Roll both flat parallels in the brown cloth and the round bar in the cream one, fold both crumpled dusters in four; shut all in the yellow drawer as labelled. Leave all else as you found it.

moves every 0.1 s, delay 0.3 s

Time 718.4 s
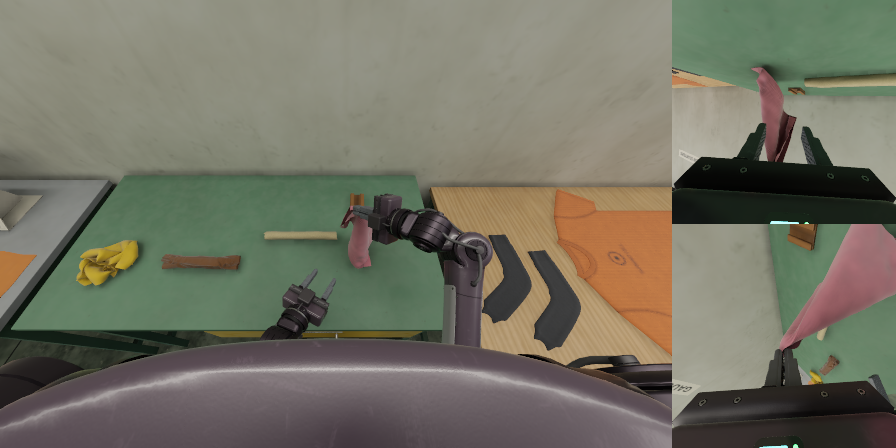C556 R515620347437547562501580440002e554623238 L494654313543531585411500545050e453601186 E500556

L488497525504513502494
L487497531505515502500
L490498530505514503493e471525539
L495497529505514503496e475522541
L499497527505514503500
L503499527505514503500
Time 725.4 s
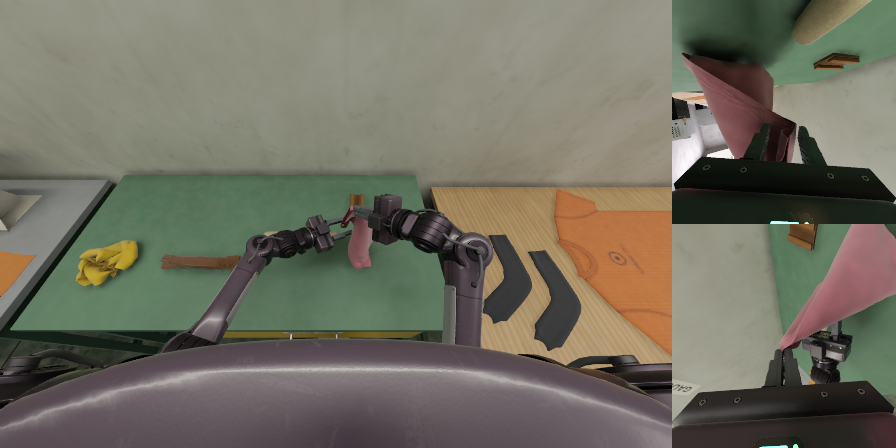C556 R515620347437547562501580440002e554623237 L511657358585524547458477588033e434620255 E500556

hold
L500500498500500500493
hold
L500499499500500500493
hold
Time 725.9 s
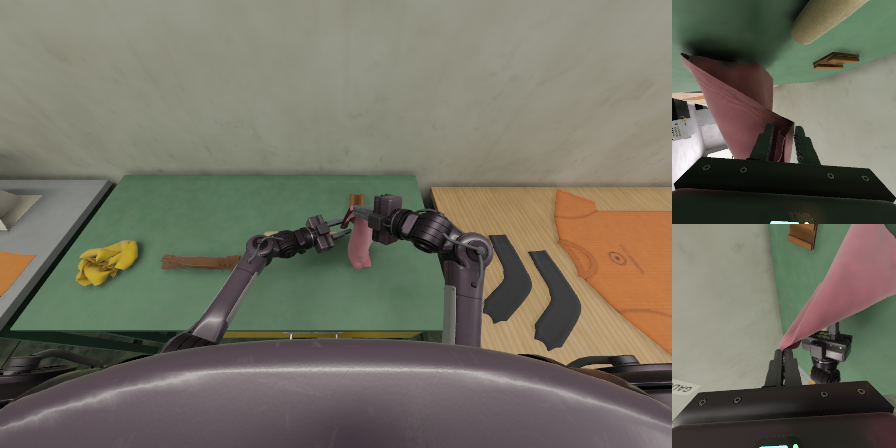C556 R515620347437547562501580440002e554623237 L511657358585524547458476588023e434620255 E500556

L500499499500500500494
hold
hold
hold
L500499499500500500497
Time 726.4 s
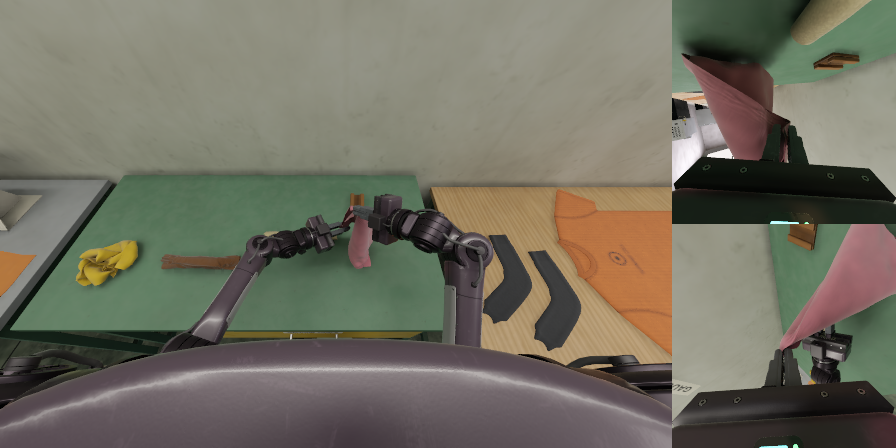C556 R515620347437547562501580440002e554623237 L511657358585524547458476588009e434620255 E500556

hold
L500499499500500500497
hold
hold
hold
hold
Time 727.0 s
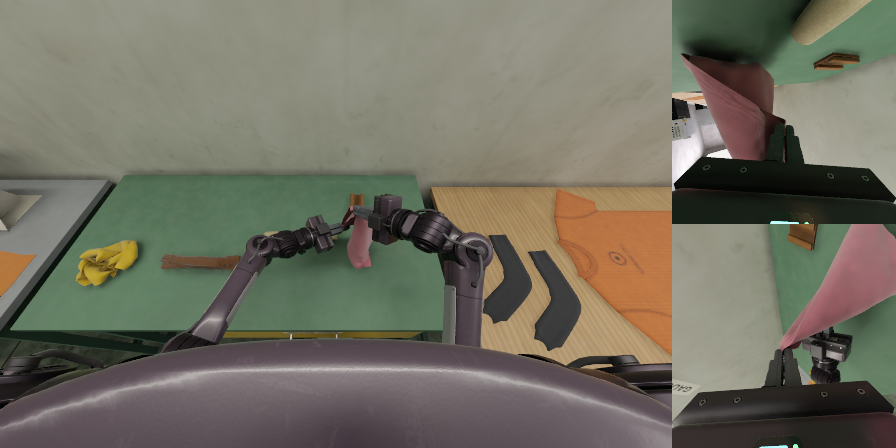C556 R515620347437547562501580440002e554623237 L511657358585524547459476588003e434620255 E500556

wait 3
R501496499501501501500 L492495498504498504500
R502493499 L485490496508496508500
R502492498501501500500 L482487495510496510500
R503492498502501500500 L482487496510496510500e493501481
R503493499502501501500 L484487496510496509500
R502494499 L485487496509495509500
R502493499501501501500 L485486497509495509500
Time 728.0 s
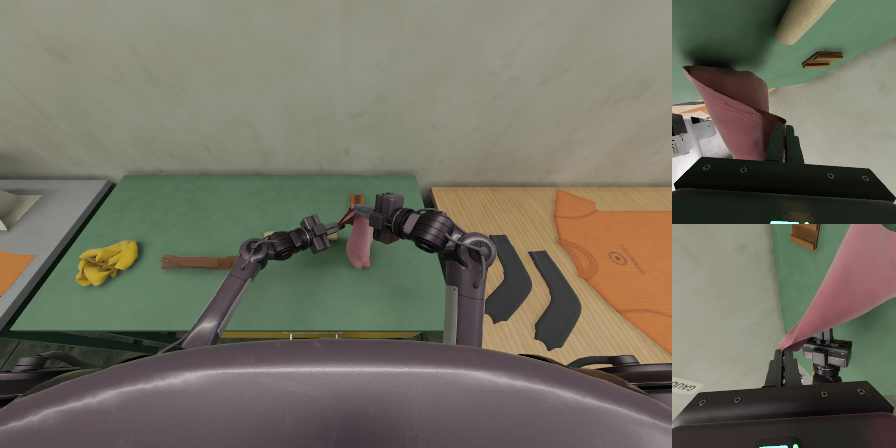C556 R516617347438545564499581442002e554623237 L504652356578529555458459581003e430621246 E500556

R503493499 L486486496510496509500
R503494499502501500500 L487486496510496509500
R502494499502501500500 L488485496509495509500
R502494499501502501500 L489485496509495509500
R503494499502502501500 L490485495509496510500
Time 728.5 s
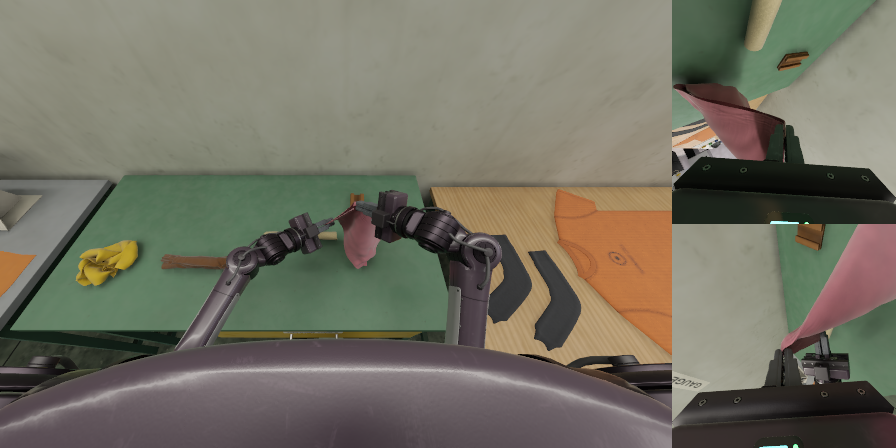C556 R516615347438544565497582443002e554623237 L497645355569531565461440570003e425620236 E500556

R503495499 L490485495507496510500
R502495499 L491485496506495511500
R503496499501501500500 L492485496505495512500
R503496499502501500500 L492484495505495512500
R503496499 L492483494505495511500
